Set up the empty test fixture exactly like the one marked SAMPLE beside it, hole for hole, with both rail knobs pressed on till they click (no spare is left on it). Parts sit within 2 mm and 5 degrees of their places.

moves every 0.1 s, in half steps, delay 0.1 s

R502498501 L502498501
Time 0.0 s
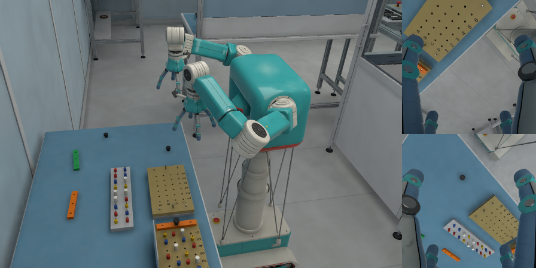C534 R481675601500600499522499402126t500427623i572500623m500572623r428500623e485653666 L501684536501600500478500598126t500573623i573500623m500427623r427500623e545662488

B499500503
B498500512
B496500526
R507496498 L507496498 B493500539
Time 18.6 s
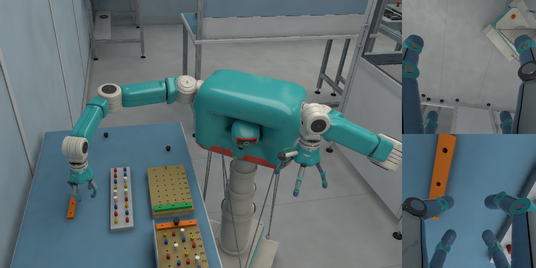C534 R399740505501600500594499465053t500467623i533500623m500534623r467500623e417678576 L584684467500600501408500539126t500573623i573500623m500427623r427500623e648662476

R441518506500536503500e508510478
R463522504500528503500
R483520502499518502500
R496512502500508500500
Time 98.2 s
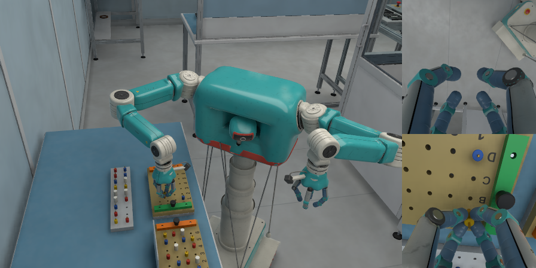C534 R475740508501600500456500410008t500489623i511500623m500511623r489500623e431679565 L590699459500600500411500545032t500522623i522500623m500477624r477500623e655665484

R507498504
hold
hold
R500502500
R500510500
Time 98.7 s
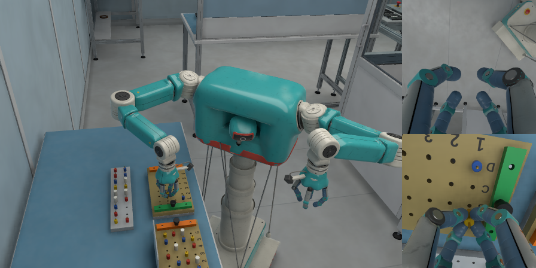C534 R478740509501600500457500410008t500489623i511500623m500511623r489500623e431679564 L590699459500600500411500545032t500522623i522500623m500477624r477500623e655665484

R500512500
R500512503
R500512503
R502512501
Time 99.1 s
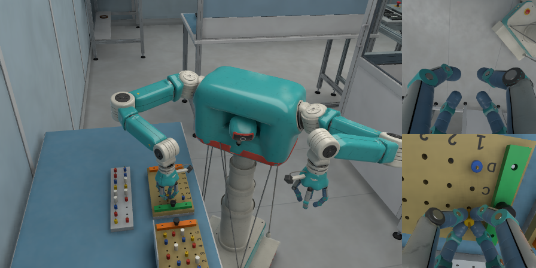C534 R478743509501600500457500410008t500489623i511500623m500511623r489500623e432681564 L590699459500600500411500545032t500522623i522500623m500477624r477500623e655665484

R502510501
R502508501
hold
hold
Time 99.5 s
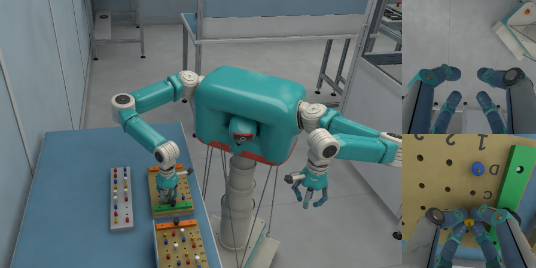C534 R478746509501600500457500410008t500489623i511500623m500511623r489500623e432683564 L590699459500600500411500545032t500522623i522500623m500477624r477500623e655665484

hold
R500498503t500501500i498500499m500497499r503500499
Rt500499500i499500500m500499500r501500500
Rt500499500i501500500m500502500r498500500
R500492500t500497500i503500500m500503500r497500500
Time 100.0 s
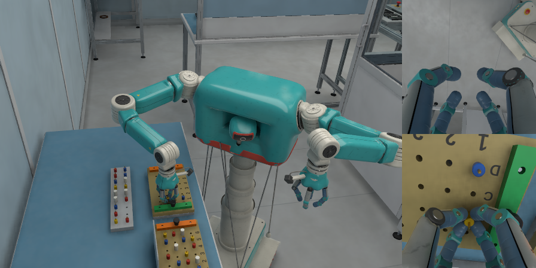C534 R478747509501600500457500410009t500489623i511500623m500511624r489500623e432683564 L590699459500600500411500545032t500522623i522500623m500477624r477500623e655665484

R500478500t500496500i504500500m500504500r496500500
R497464500t500496500i505500500m500505500r495500500
R479454503t500497500
R455452504
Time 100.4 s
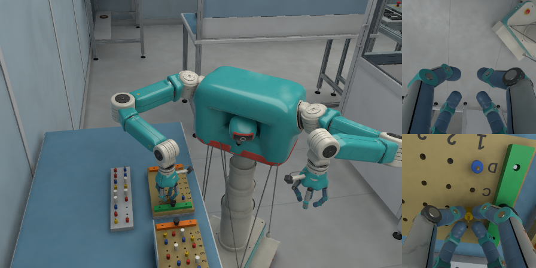C534 R478743508501600500457500410017t500484623i515500623m500515624r485500623e431681564 L590699459500600500411500545032t500522623i522500623m500477624r477500623e655665484

R427466504
R408484505
R400494506
R400496506
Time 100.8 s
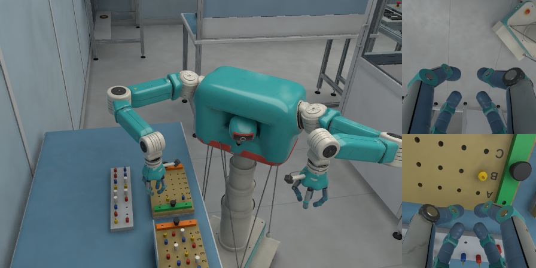C534 R463737509501600500457500410021t500483623i517500623m500517624r483500623e426678572 L590699459500600500411500545032t500522623i522500623m500477624r477500623e655665484

R407500506e479496538
R418506505e487494525
R441512503
R463516504
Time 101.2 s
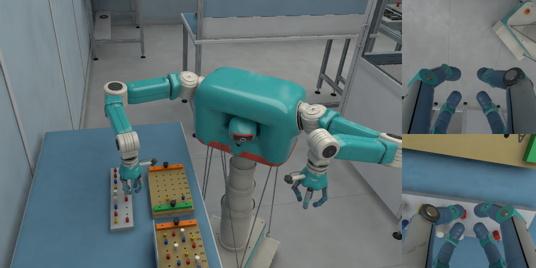C534 R443738510501600500457500410021t500483623i517500623m500517624r483500623e422677579 L590699459500600500411500545032t500522623i522500623m500477624r477500623e655666484

R485514503
hold
hold
hold
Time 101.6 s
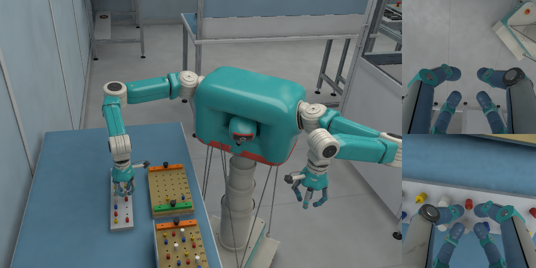C534 R438741510501600500457500410021t500483623i517500623m500517624r483500623e421678581 L590699459500600500411500545032t500522623i522500623m500477624r477500623e655665484

hold
R502514501
R502530501
R500534503
R499526502
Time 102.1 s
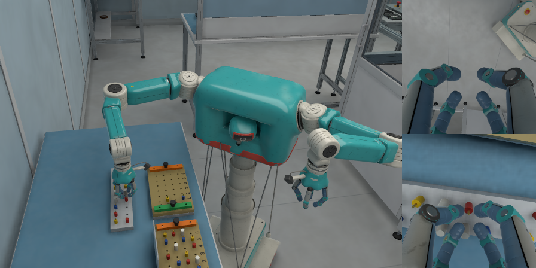C534 R438744510501600500457500410021t500483623i517500623m500517624r483500623e421680580 L590699459500600500411500545032t500522623i522500623m500477624r477500623e655665484

R500518503
R502510501
R502504501
hold
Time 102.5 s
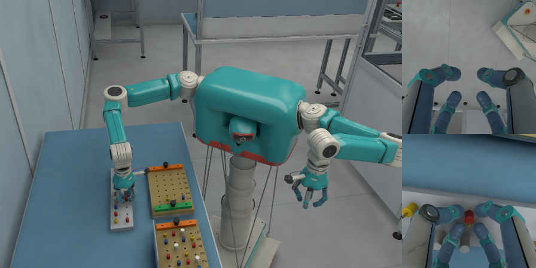C534 R438749510501600500457500410021t500483623i517500623m500517624r483500623e422683580 L590699459500600500411500545032t500522623i522500623m500477624r477500623e655665484

hold
Rt500504501i495500500m500495500r505500500
Ri494500500m500494500r506500500
Rt500505500i494500500m500494500r506500500
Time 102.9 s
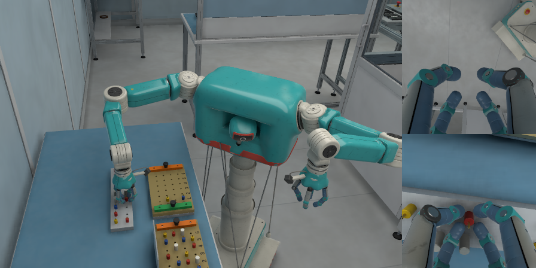C534 R438750510501600500457500410020t500484623i517500624m500517624r483500624e422683580 L590699459500600500411500545032t500522623i522500623m500477624r477500623e655665484

Rt500506499i494500499m500493499r506500499
Rt500506499i494500499m500493499r506500499
Rt500501499i498500499m500497499r502500499
Rt500504497i494500496m500493496r506500496
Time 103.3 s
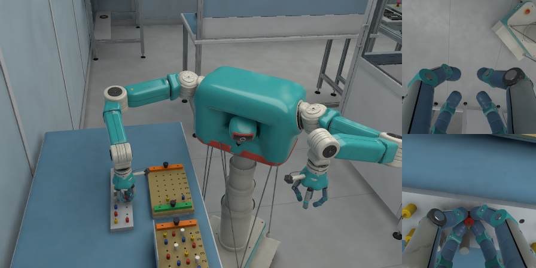C534 R438750510501600500457500410009t500489624i511500624m500511624r489500624e422683580 L590699459500600500411500545032t500522623i522500623m500477624r477500623e655665484

hold
Rt500504498i494500497m500494497r506500497
hold
hold
R502478501
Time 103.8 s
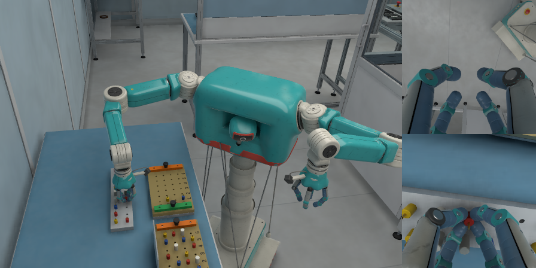C534 R438750510501600500457500410008t500489623i511500623m500510624r489500623e422683580 L590699459500600500411500545032t500522623i522500623m500477624r477500623e655665484

R506460502
R532450505498498499500
R561452511500496500500
R584468515
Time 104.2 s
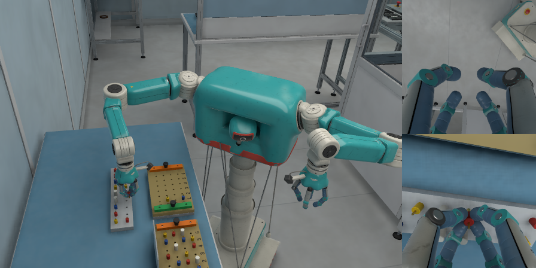C534 R443742511501600499458500409008t500489623i511500623m500510624r489500623e421680581 L590699459500600500411500545032t500522623i522500623m500477624r477500623e655665484

R600484517500498500500
R607492518500496500500e516494471
R607496518e521496462 Le500502500
R603498517501496498500e524500458
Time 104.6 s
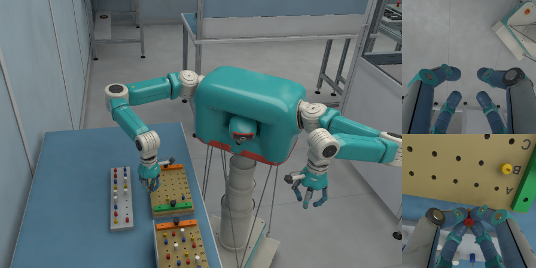C534 R464739514500600499461499408008t500489623i511500623m500510624r489500623e424678576 L590699459500600500411500545032t500522623i522500623m500477624r477500623e655665484

R595500516
R574496511498498499500
R549500509
R525500508
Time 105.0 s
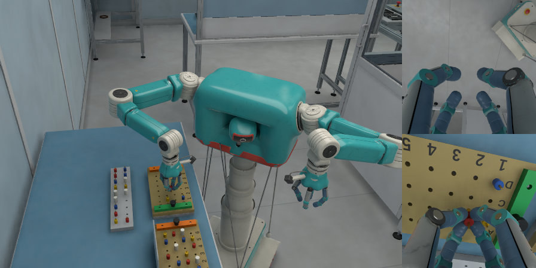C534 R482740517501600499462500407008t500489623i511500623m500510624r489500623e429679568 L590699459500600500411500545032t500522623i522500623m500477624r477500623e655666484

hold
R502498501
hold
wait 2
R500502500 Le502490501
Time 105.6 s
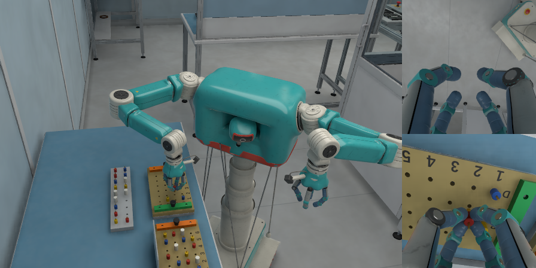C534 R484741518501600499462500407008t500489623i511500623m500510624r489500623e430679566 L590699459500600500411500545032t500522623i522500623m500477624r477500623e655666484

R498510499
R500512500
R502514501
R500510500
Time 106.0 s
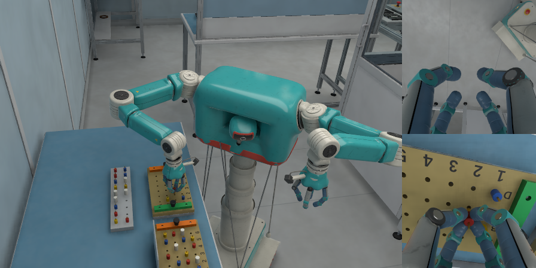C534 R484743517501600500462500407008t500489623i511500623m500510624r489500623e430680566 L590699459500600500411500545032t500522623i522500623m500477624r477500623e655665484

R502510501i495499498m500494497r505499498
R502510501
R502508501
R500504503
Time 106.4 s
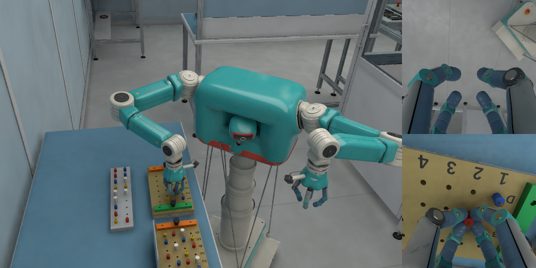C534 R484746517501600499462500407008t500489623i511500623m500510624r489500623e430682566 L590699459500600500411500545032t500522623i522500623m500477624r477500623e655665484

hold
hold
hold
Rt500502499i497499499m500497499r503499499
R500498500t500501500i499500500m500499500r501500500
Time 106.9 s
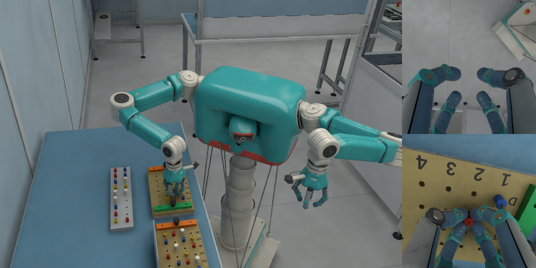C534 R484747517501600499462500407008t500488623i511500623m500510624r489500623e430682566 L590699459500600500411500545032t500522623i522500623m500477624r477500623e655665484

R500496500t500498500i502500500m500502500r498500500
R502492501t500497500i503500500m500503500r497500500
R502478501t500496500i504500500m500504500r496500500
R496462499t500496500i505500500m500506500r494500500
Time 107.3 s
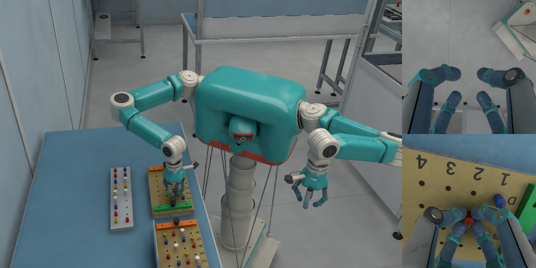C534 R484747517501600499462500407012t500487623i513500624m500512624r487500624e430682566 L590699459500600500411500545032t500522623i522500623m500477624r477500623e655665484

R471456491r496500500
R444460483
R419474475
R405486471
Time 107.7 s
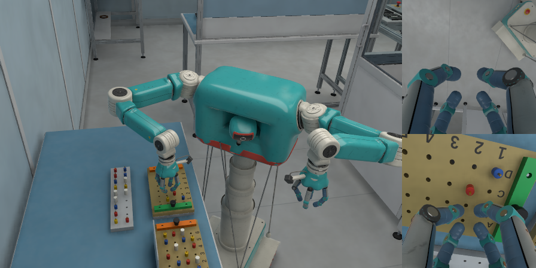C534 R476738514501600499462500407021t500483623i517500624m500518624r483500624e428678568 L590699459500600500411500545032t500522623i522500623m500477624r477500623e655665484

R399494469
R399496469
R399496469
R402498468
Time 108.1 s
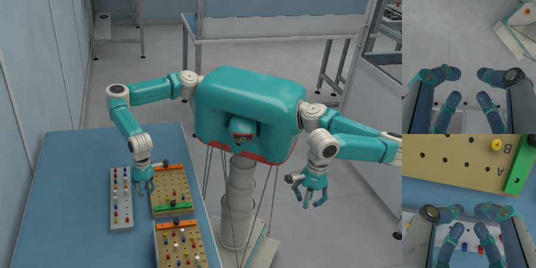C534 R456738508501600499462500407022t500483623i518500624m500518624r482500624e425677574 L590699459500600500411500545032t500522623i522500623m500477624r477500623e655665484

R406500469e504498493
R414502473
R437508479
R460514488
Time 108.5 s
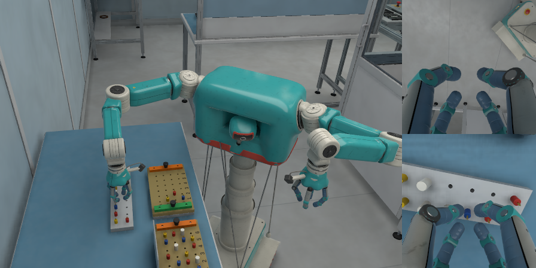C534 R434739501502600500462500407022t500483623i518500624m500518624r482500624e425678573 L590699459500600500411500545032t500522623i522500623m500477624r477500623e655665484

R481508495500500503500
hold
R502496501
hold
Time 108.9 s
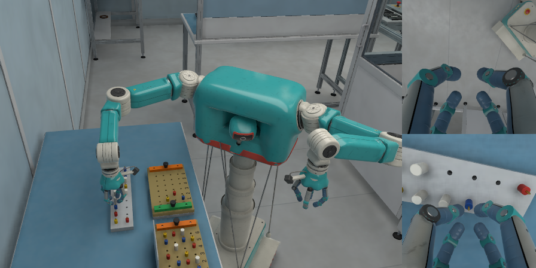C534 R430741500501600500462500407022t500483623i518500624m500518624r482500624e426680572 L590699459500600500411500545032t500522623i522500623m500477624r477500623e655665484

R500498503
R502514501
R502528501
R502532501
R500528503
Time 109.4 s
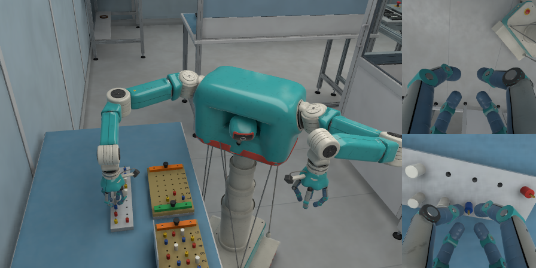C534 R430744500500600500462500407022t500483623i518500624m500518624r482500624e426681572 L590699459500600500411500545032t500522623i522500623m500477624r477500623e655665484

R500518503
R502510501
hold
hold
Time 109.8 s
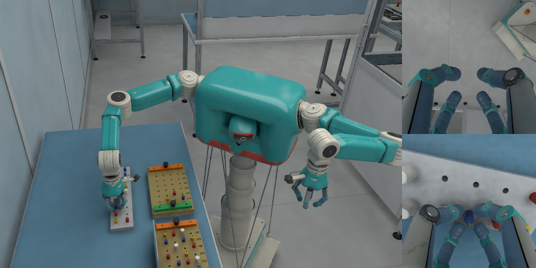C534 R430749500500600500462500407022t500483623i518500624m500518624r482500624e426684571 L590699459500600500411500545032t500522623i522500623m500477624r477500623e655665484

R499496502t500505500i495500500m500494500r505500500
Ri494500500r506500500
Rt500506499i494500499m500493499r506500499
R502496501t500506500i493500499m500493499r507500499
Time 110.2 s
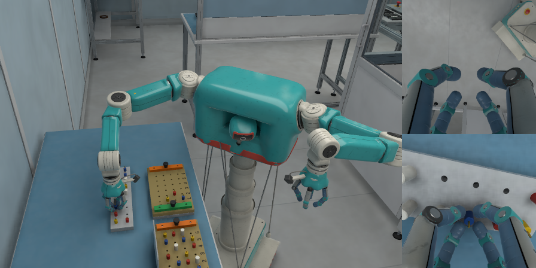C534 R430750500500600500462500407015t500486623i515500624m500515624r485500624e427684571 L590699459500600500411500545032t500522623i522500623m500477624r477500623e655665484

Ri494500499m500493499r506500499
Rt500501499i498500499m500497498r502500499
Rt500503497i494500497m500493496r505500497
Rt500504497i494500496
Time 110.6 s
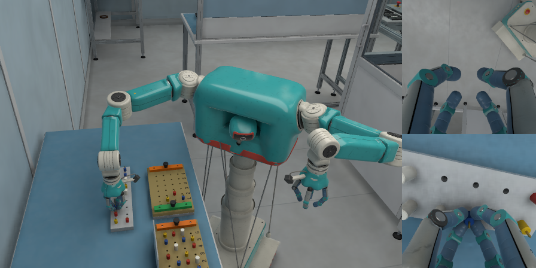C534 R430750500500600500462500407009t500489624i512500624m500511624r489500624e427684571 L590699459500600500411500545032t500522623i522500623m500477624r477500623e655665484

Rm500494497
Ri495500497
hold
hold
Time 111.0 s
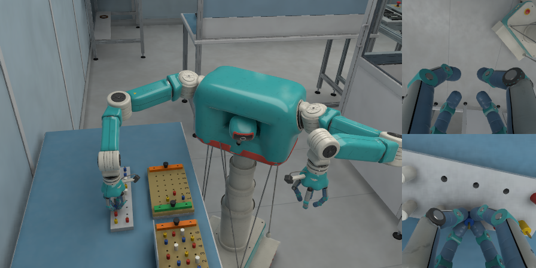C534 R430750500500600500462500407008t500489623i511500623m500511624r489500623e427684571 L590699459500600500411500545032t500522623i522500623m500477624r477500623e655665484

R502476501
R507458504
R533450514
R563454524
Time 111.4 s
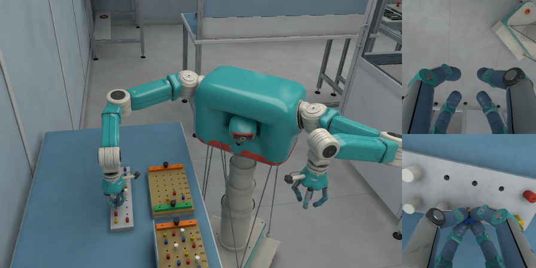C534 R431745500500600500462500407008t500489623i511500623m500511624r489500623e426682572 L590699459500600500411500545032t500522623i522500623m500477624r477500623e655665484

R587468533e491478514
R602486537e495484509
R606494538e501492498
R606494538e506498489
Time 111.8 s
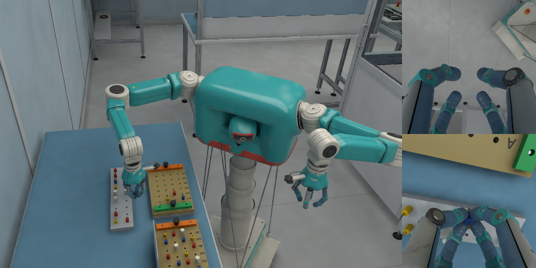C534 R451740507500600500462500407008t500489623i511500623m500511624r489500623e424678574 L590699459500600500411500545032t500522623i522500623m500477624r477500623e655665484

R603498538e507500488
R594498533
R574500527
R550504521
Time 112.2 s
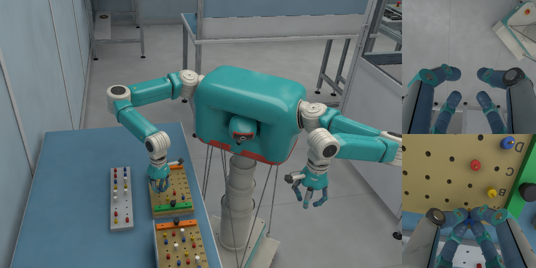C534 R472740514500600500462500407008t500489623i511500623m500511624r489500623e426677571 L590699459500600500411500545032t500522623i522500623m500477624r477500623e655664484

R525500510
hold
R502496501
hold
R500498500
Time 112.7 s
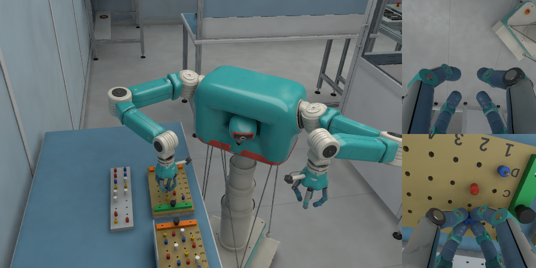C534 R477740516500600500462500407008t500489623i511500623m500511624r489500623e428678569 L590699459500600500411500545032t500522623i522500623m500477624r477500623e655664484

R500504500
R502508501
R500510503
R500512503
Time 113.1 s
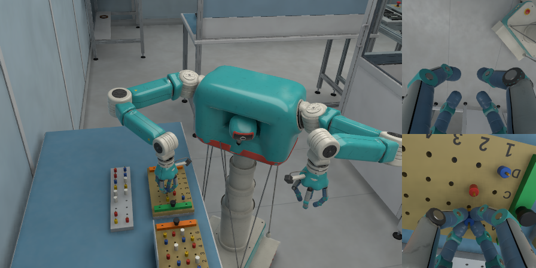C534 R477742516500600500462500407008t500489623i511500623m500511624r489500623e428679569 L590699459500600500411500545032t500522623i522500623m500477624r477500623e655664484

R499512502
R500512500
R502510501
R502508501
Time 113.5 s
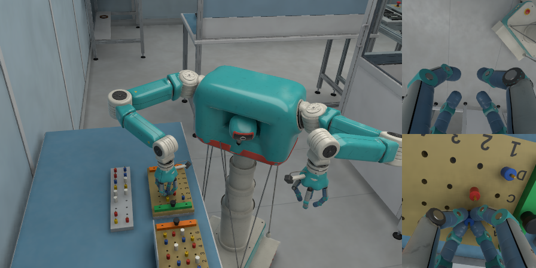C534 R476745516500600500462500407008t500489623i511500623m500511624r489500623e428681569 L590699459500600500411500545032t500522623i522500623m500477624r477500623e655664484

Ri495499498r505499497
hold
hold
R500498503t500502499i498499499m500497499r502499499
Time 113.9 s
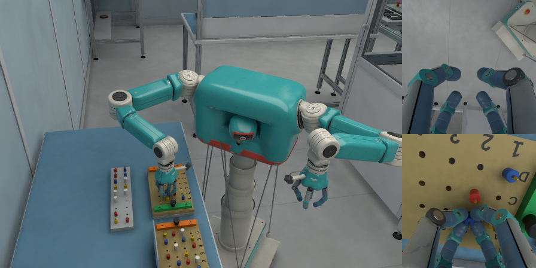C534 R477747516500600500462500407008t500489623i511500623m500511624r489500623e428682569 L590699459500600500411500545032t500522623i522500623m500477624r477500623e655664484

Rt500499500i500500499m500499500r500500501
Rt500498500i501500500m500502500r499500500
R502492501t500497500i503500500m500503500r497500500
R502476501t500496500i504500500m500504500r496500500
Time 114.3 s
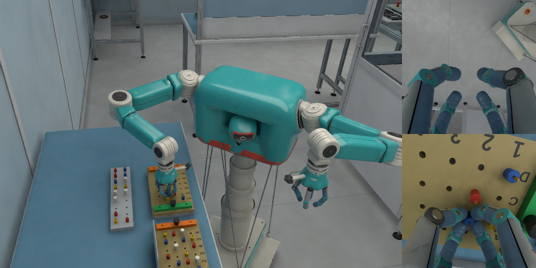C534 R476747516500600500462500407011t500487623i513500623m500512624r488500623e428682569 L590699459500600500411500545032t500522623i522500623m500477624r477500623e655664484

R496460502t500496500i505500500m500506500r494500500
R475450508t500497500
R449448515i502500500r497500500
R421462523t500499500
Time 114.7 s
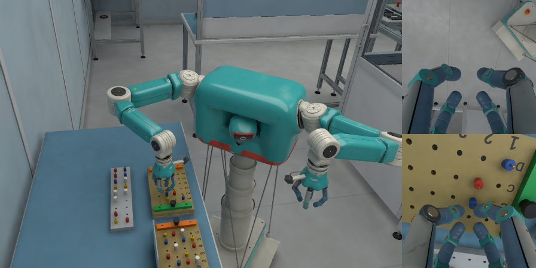C534 R473739517500600500462500407021t500483623i517500623m500517624r483500623e427678571 L590699459500600500411500545032t500522623i522500623m500477624r477500623e655664484

R405482531
R396494531m500500499e466484576 Le502500501
R396498531
R402502528500500500500
